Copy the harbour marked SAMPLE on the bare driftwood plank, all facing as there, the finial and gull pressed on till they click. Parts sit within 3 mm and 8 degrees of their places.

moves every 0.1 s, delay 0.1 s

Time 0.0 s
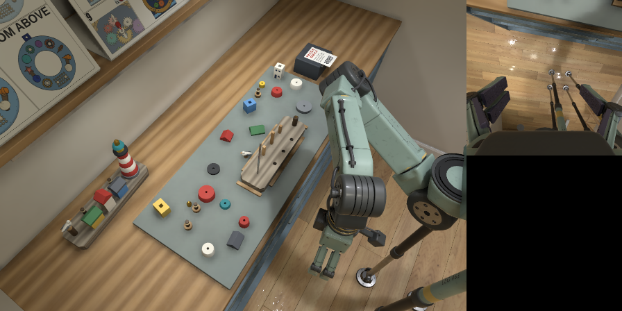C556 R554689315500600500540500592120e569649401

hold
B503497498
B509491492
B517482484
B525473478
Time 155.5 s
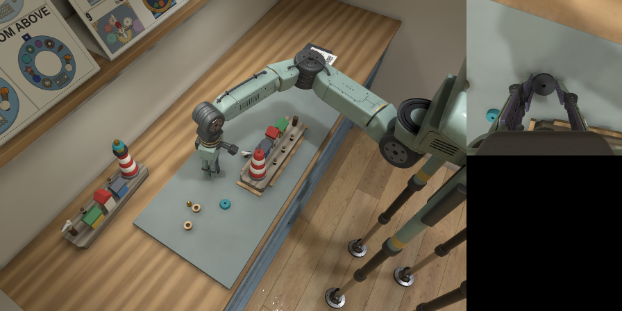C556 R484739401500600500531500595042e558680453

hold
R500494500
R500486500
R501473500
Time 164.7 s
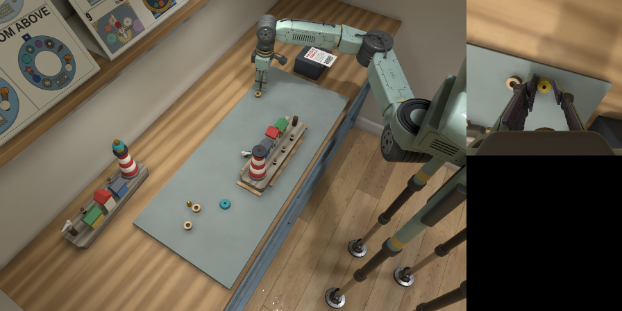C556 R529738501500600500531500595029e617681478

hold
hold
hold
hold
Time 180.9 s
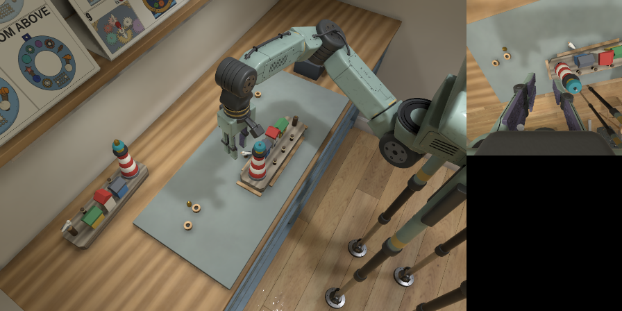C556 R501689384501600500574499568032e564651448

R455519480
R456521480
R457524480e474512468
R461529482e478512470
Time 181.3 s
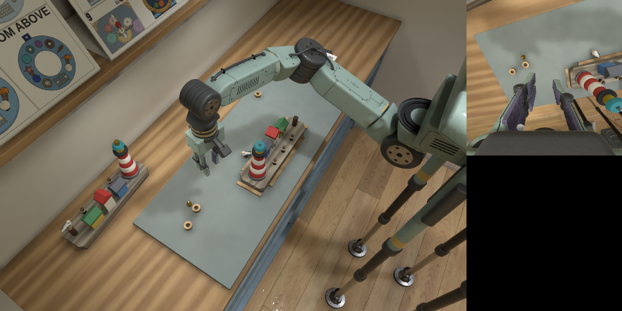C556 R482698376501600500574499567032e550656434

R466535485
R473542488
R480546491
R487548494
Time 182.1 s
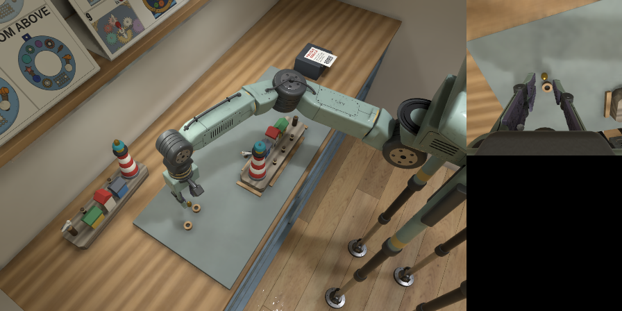C556 R466729368500600500574500568032e538672421

hold
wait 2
R500503500
R500508500
R500514501
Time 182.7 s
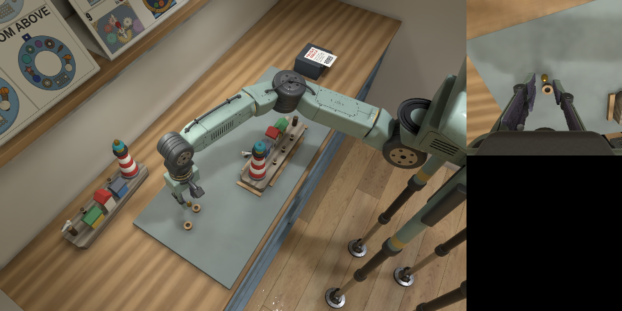C556 R466731368500600500574500567032e538674422

R500517501
R500515500
R500511499
R500505500
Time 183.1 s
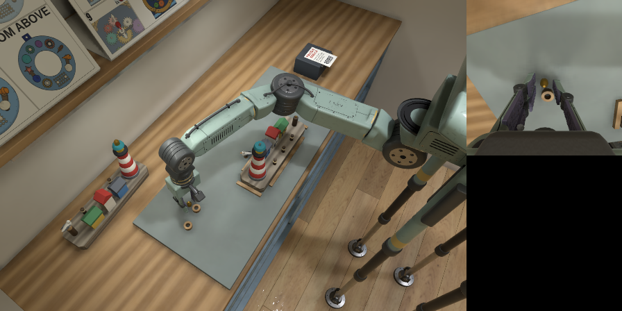C556 R466737368500600500574500567032e538677423

hold
hold
R500500500500500500468
hold
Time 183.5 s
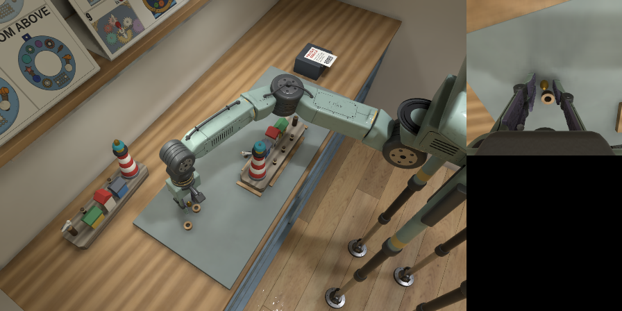C556 R466739368500600500574500567032e538678423

hold
hold
hold
hold
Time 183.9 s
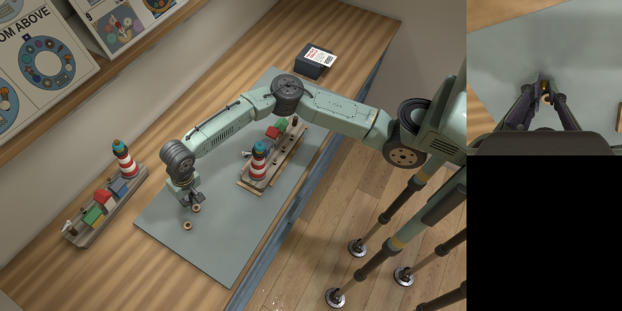C556 R466739368500600500574500567014e538678423

hold
hold
hold
hold
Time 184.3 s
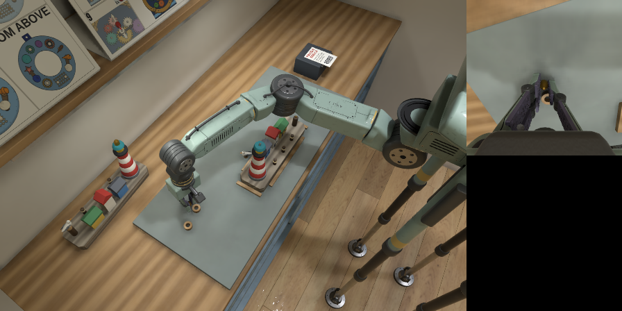C556 R466739368500600500574500567013e538678423

R500493500
R501485500
R502472501500499500500e503483500
R505461502500498500500
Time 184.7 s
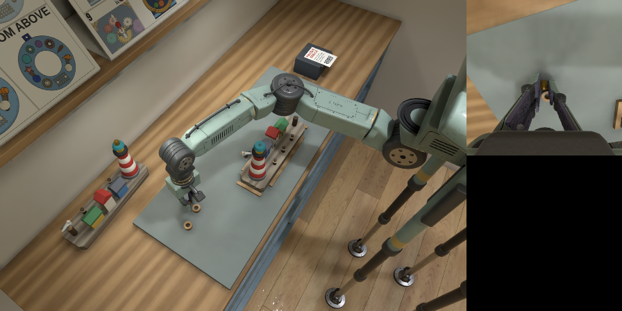C556 R466736368500600500574500567013e538677423

R511453505500496500500
R516453507500495500500
R523456510500495499500e514476515
R529460514500495499500e519476521
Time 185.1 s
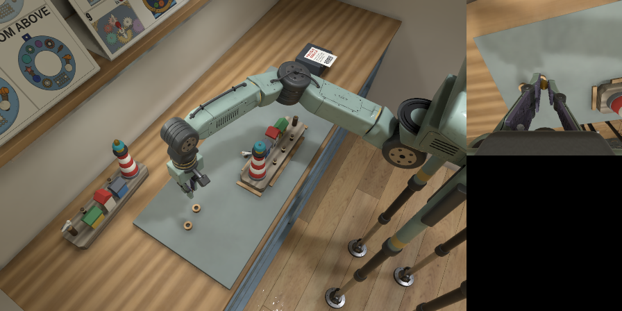C556 R470717370499600500570501571013e541667426

R536465517500495499500e523480527
R540471518500495499500e525484529
R542475519500495499500e527487530
R542477519500495499500e527489528
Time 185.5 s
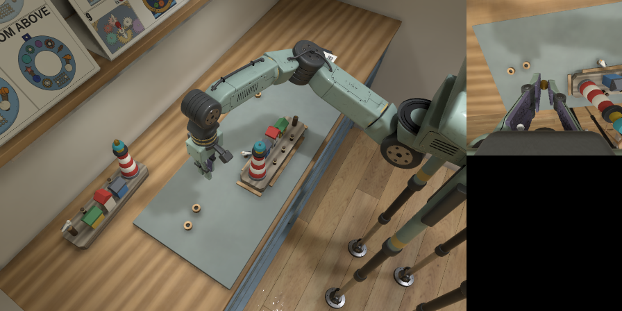C556 R485702377499600500564501576013e551658437

R542477520500495498500e528490526
R542477520500496498500e529490524
R543477520500496499500e531492524
R542480519500495499500e530494522
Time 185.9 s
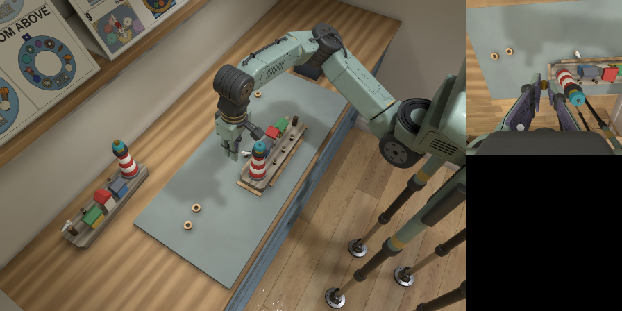C556 R503691386499600500559501581013e564653449

R536489516
R528498513500498499500
R515507507
R505512502
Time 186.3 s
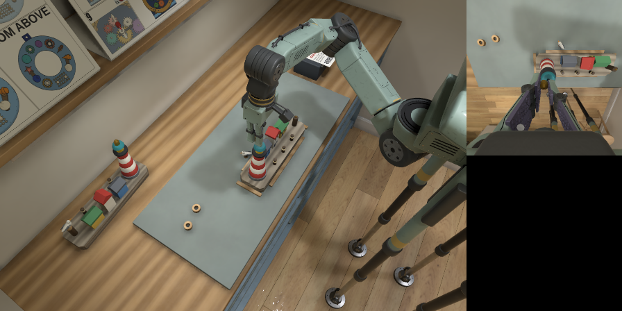C556 R519686393499600500555501584013e576653458

R500509500500500499500
R500503500
hold
hold
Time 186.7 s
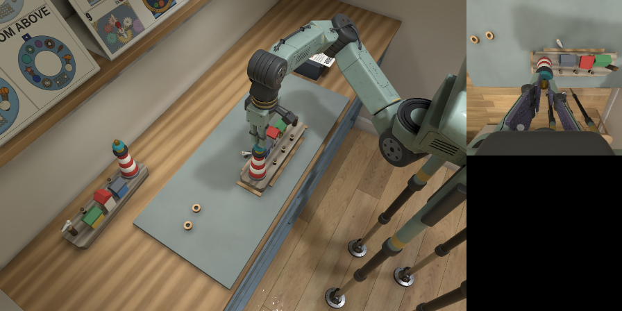C556 R520689393500600500554500584013e576654459

hold
R500502500
R500504501
R500505501
R500504500
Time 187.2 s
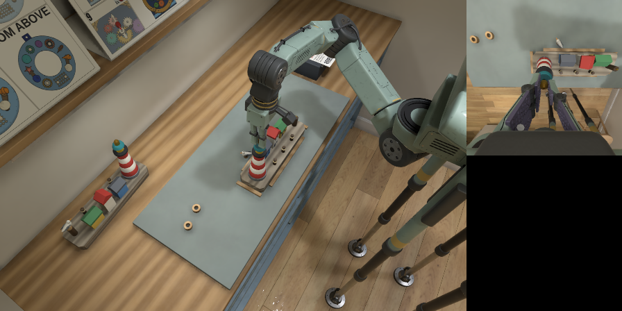C556 R520690393500600500554500584013e576655459

R500504500
R500504500
R500505500
R500505500
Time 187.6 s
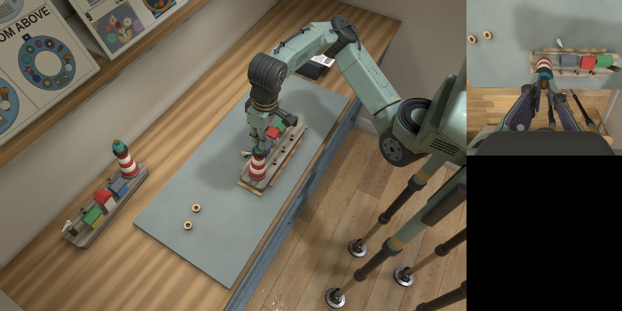C556 R520692393500600500554500584013e576656460

R500500500
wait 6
R500502500
R500504500
R500506500
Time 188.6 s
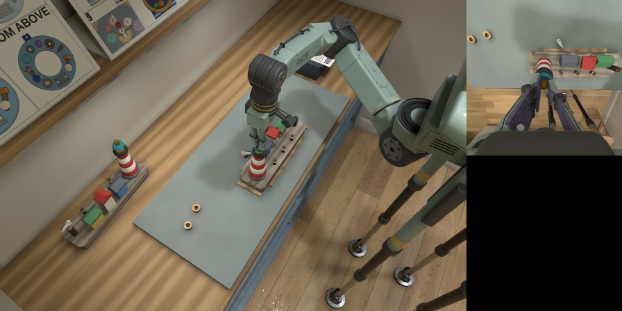C556 R520692393500600500554500584013e576656460

R500508500
R500509500
R500510501
hold
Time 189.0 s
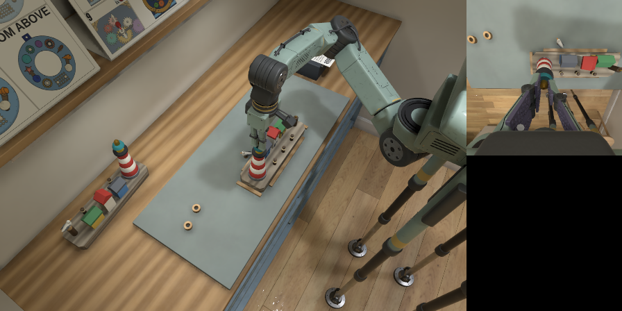C556 R520693393499600500554501584013e576656460

hold
R500504501
R500499500
R500498500
hold
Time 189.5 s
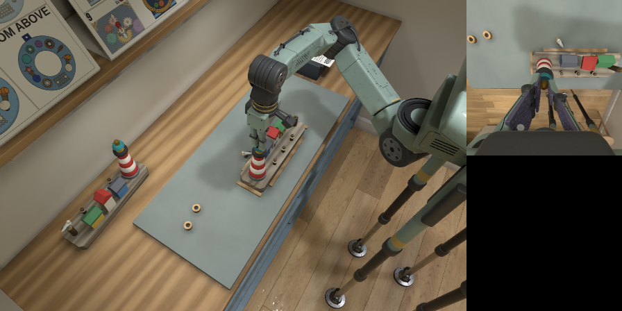C556 R520693393500600500554500584013e576657460

hold
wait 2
R500499500500500500510
R500500500
hold
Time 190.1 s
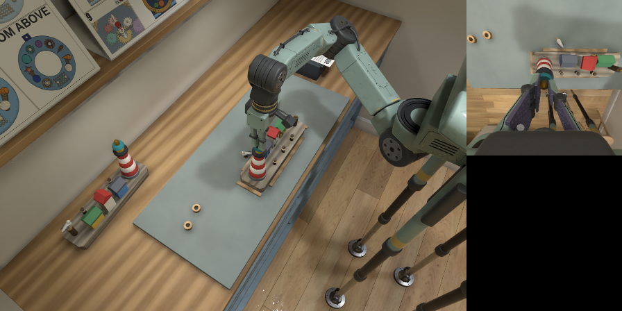C556 R520693393500600500554500584015e576657460

hold
hold
hold
hold
R500494500
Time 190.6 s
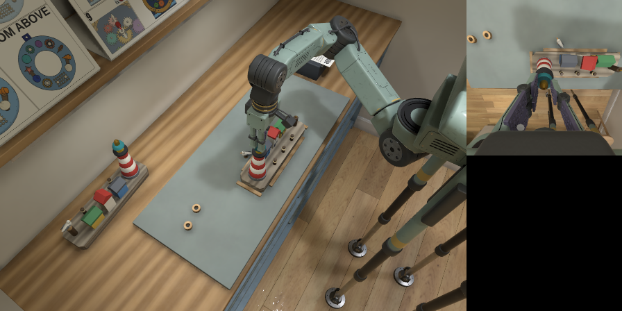C556 R520693393500600500554500584023e576657460

R499488500
R497482500500499500500
R492481500500498500500
R482493501500494500500
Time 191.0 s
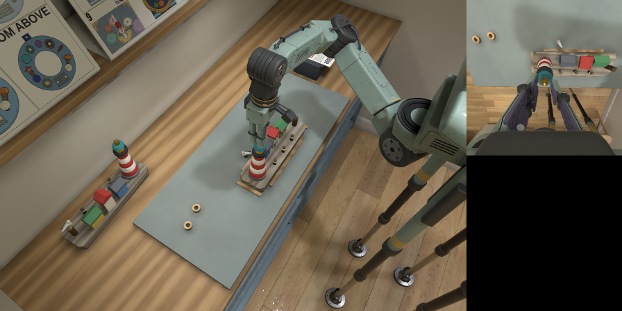C556 R519687393500600499553501584023e576655459

R472507501500490500500
R464520503500486500500e480512491
R463528507500484500500
R471534514501483501500e492514500
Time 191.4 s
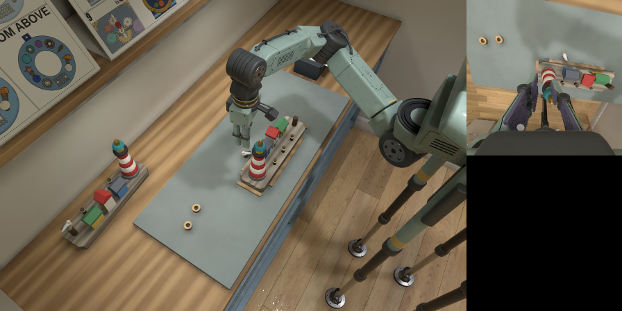C556 R507691394501600499539500592023e569657455

R483537521501483501500e505510508
R499534528500483501500e517513518
R513533532500482501500e524521525
R520532531500483501500e528523526
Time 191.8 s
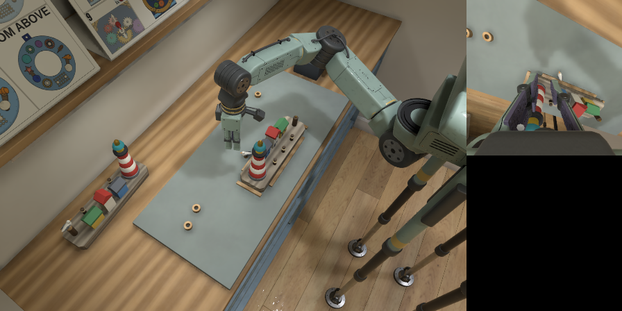C556 R502706404501600500514500599023e569663458

R521534527500483500500e527524523
R516536519500485500500e521523517
R509536511500489500500
R505528505500494500500
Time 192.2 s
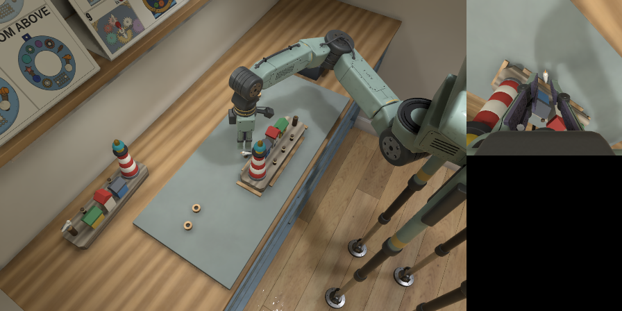C556 R510721414500600500490500600023e580673468

R502517501
R500508500
hold
R500500500
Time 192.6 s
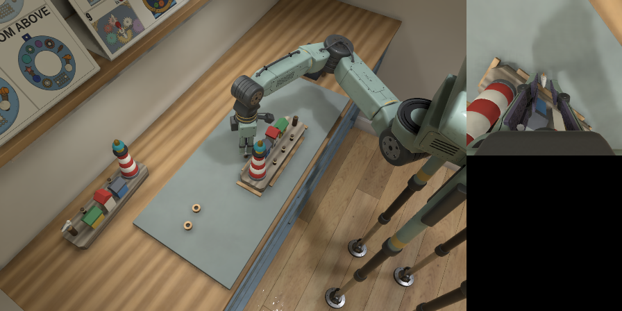C556 R510728415500600500487500599023e582679469

hold
R500500500
R500502500
R500505500
R500506500
R500506500
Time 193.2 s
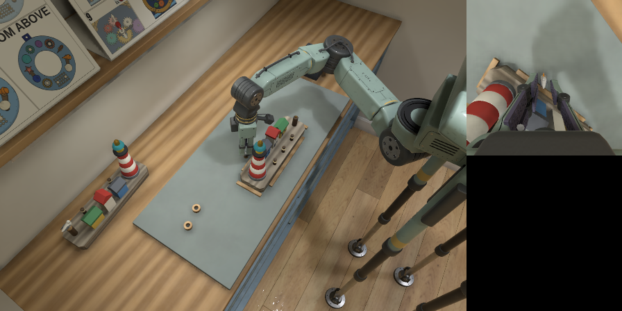C556 R510729415500600500487500599023e582679469

R500506500
R500506500
R500505500
R500505500
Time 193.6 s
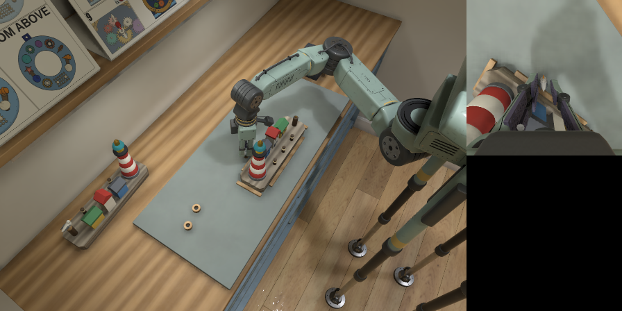C556 R510732415500600500487500599023e582681470

R500506500
R500506500
R500506500
R500506500
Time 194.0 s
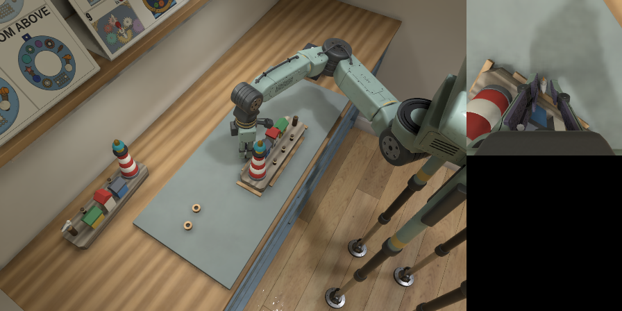C556 R510734415500600500487500599023e582682470

R500506500
R500505500
hold
hold
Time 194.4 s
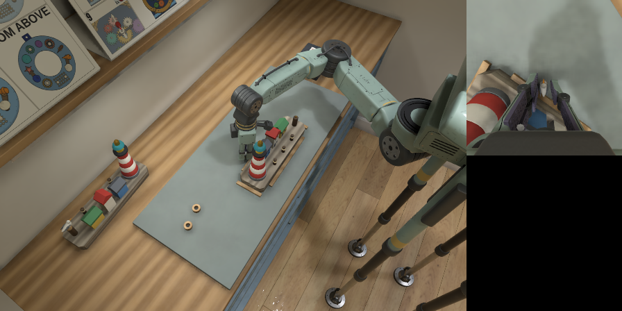C556 R510736415500600500487500599023e582684470

R500500501500500500477
hold
hold
hold
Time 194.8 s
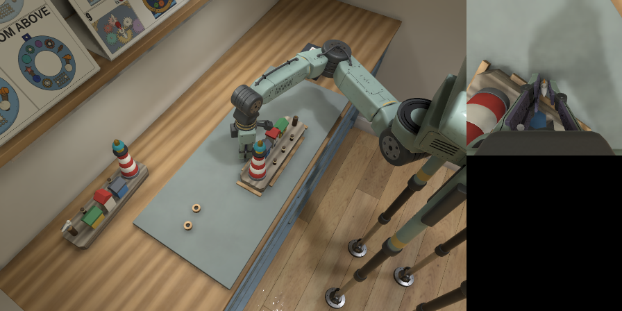C556 R510736415500600500487500599015e582684470

hold
hold
hold
hold
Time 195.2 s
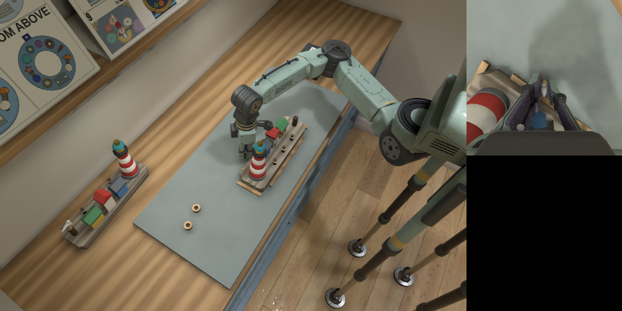C556 R510737415500600500487500599014e582684470

R500493500e501492500
R500486503500499500500
R500478515500496500500
R500473529500493499500
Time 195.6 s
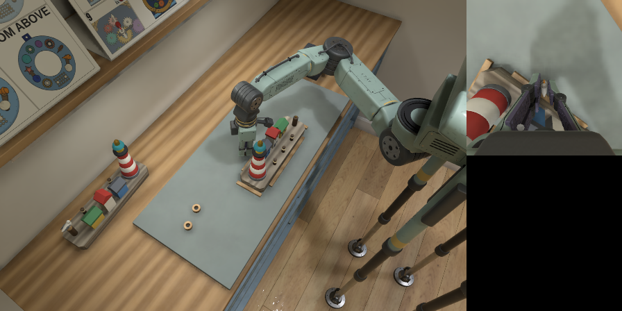C556 R510733416500600500486500599014e582681470

R501472540500490499500
R502476546500487500500
R505477549501486500500e526483507
R509476547501486500500e528474505
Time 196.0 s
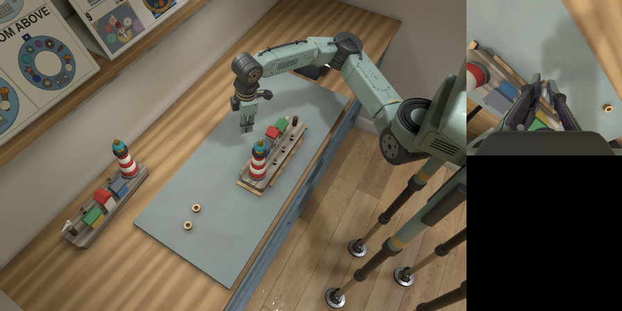C556 R511721434500600499470501595014e589678473

R516472542501486500500e529476504
R523470537500485500500e533473502
R531469526500485500500e537475501
R538469514501486500500e537483501
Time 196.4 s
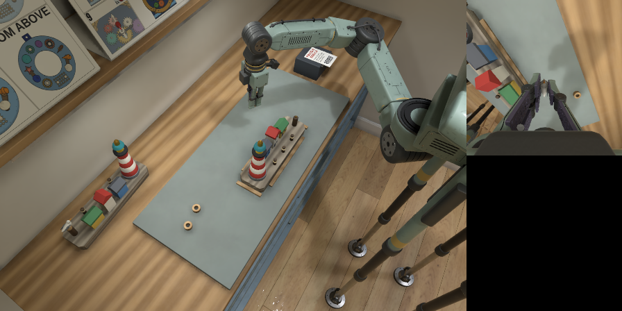C556 R519709451500600500450500587014e603667474

R543472502501486499500e536492502
R545476492500486499500e539486498
R546482484499486499500e542482494
R545490480499487499500e538492495
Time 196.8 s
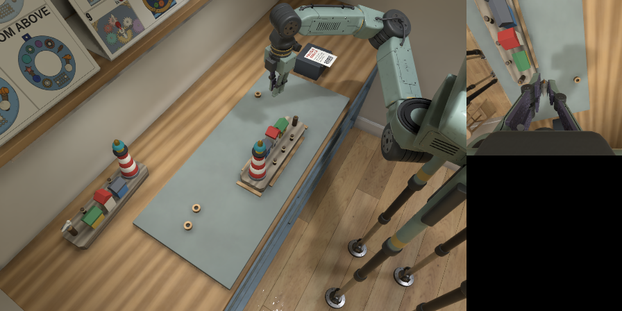C556 R538697451499600501433499574014e620661475

R539509482500487499500e532509500
R530527486499487499500e529511500
R519540491499489499500e523508499
R511543495499492499500e514512501
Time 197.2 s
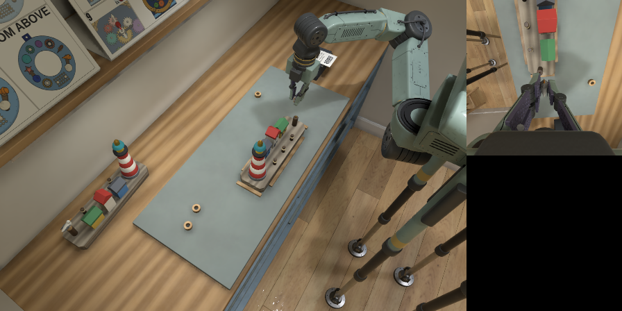C556 R553703444500600500420499560014e635661473

R504534497500496500500
R501521499
R500510500
hold
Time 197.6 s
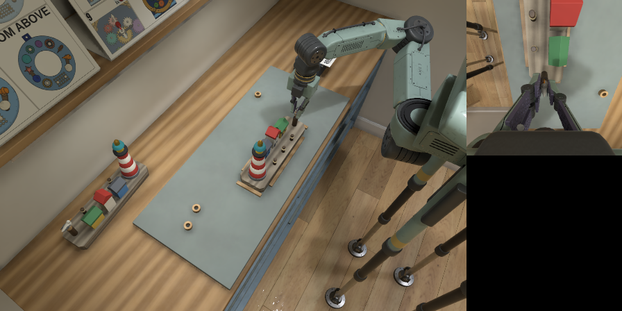C556 R555716444500600500417500555014e639666474

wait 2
R500501500
R500502500499500500500
R500504500499501500500
R500505500
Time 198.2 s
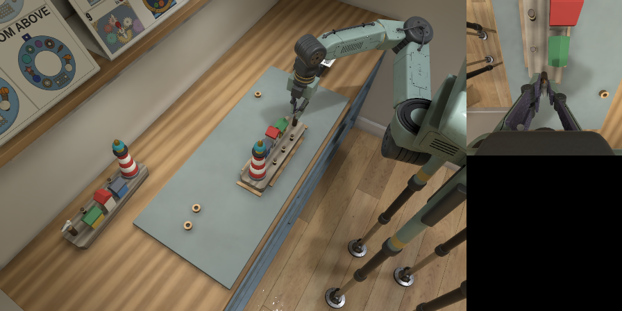C556 R555716444500600500417500555014e639667474

R500505500
R500505500
R500505500
R500505500
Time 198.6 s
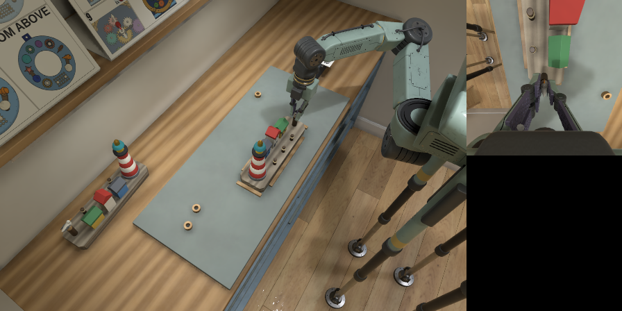C556 R555719444500600499417500556014e639668475

R500504500
R500500500
hold
hold
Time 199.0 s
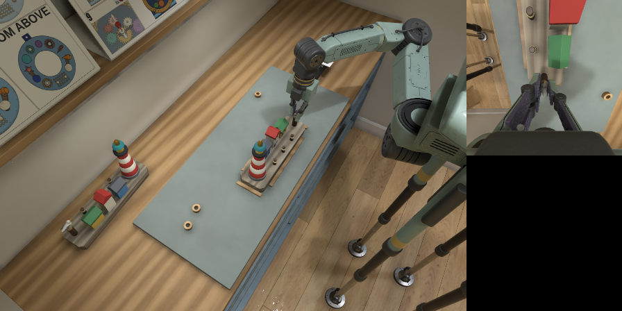C556 R555719444500600500417500556014e639668475

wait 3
R500502500
R500505500
R500507500
R500509500
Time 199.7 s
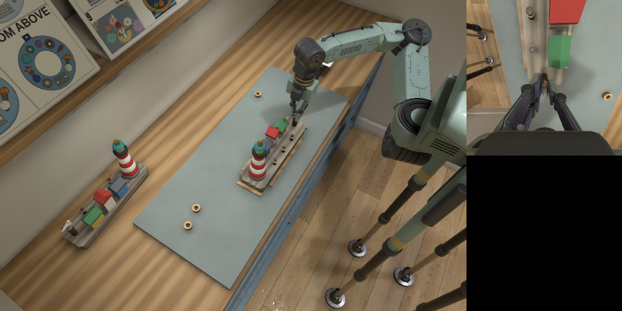C556 R555719444500600500417500556014e639669475

R500510500
R500510500
hold
hold
R500504500
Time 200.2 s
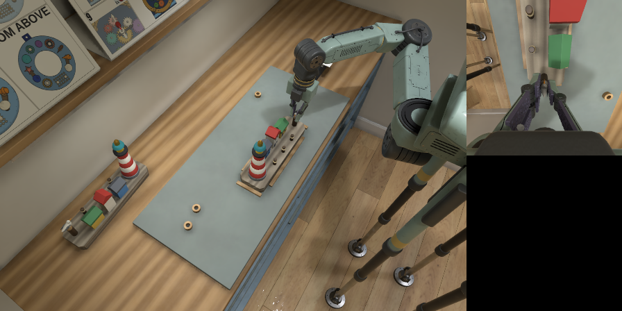C556 R555720444499600500417500556013e639669475

R500499500
R500498500
hold
hold
hold
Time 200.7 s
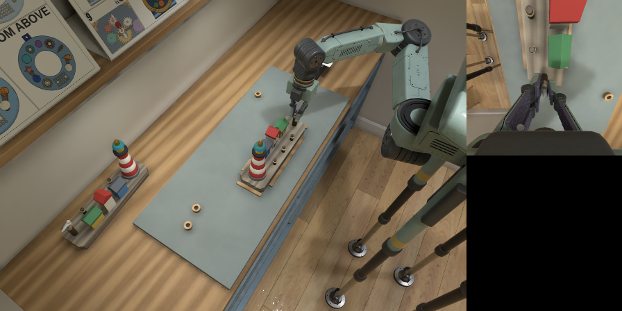C556 R555720444500600500417500556013e639669475

hold
R500500500500499500511
hold
R500501500500500500500
hold
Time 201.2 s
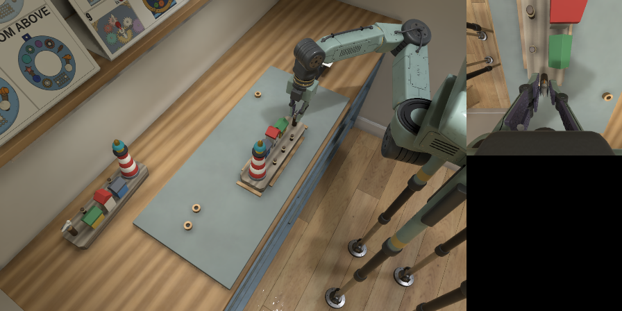C556 R555720444500600500417500556022e639669475

hold
hold
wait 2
R500494500
R500487500500500500540
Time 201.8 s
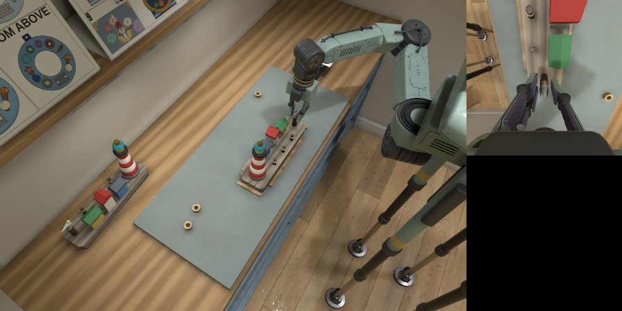C556 R555720444500600500417500556025e639669475

R501477499500500500540e500488497
R503467497500500500540e501482495
R509462492500500500540e505480493
R516461487e509482492
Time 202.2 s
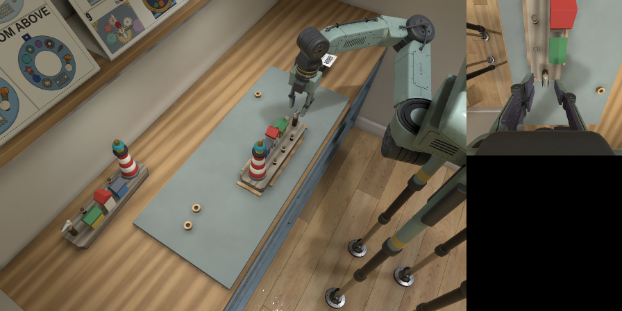C556 R556708443499600500417500556042e639665474

R521468483e513486492
R522475481500500499500e513487492
R517485486
R511491491
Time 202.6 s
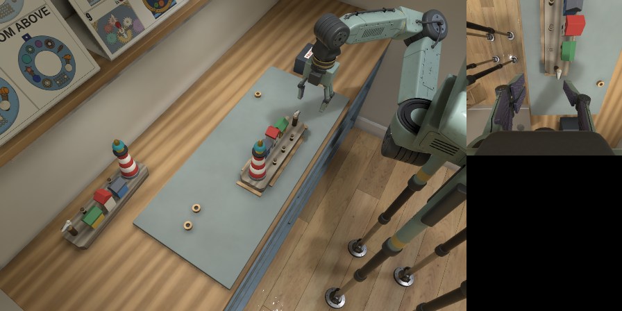C556 R564695436499600500417499556070e644658470

R505496496
hold
hold
R500501500
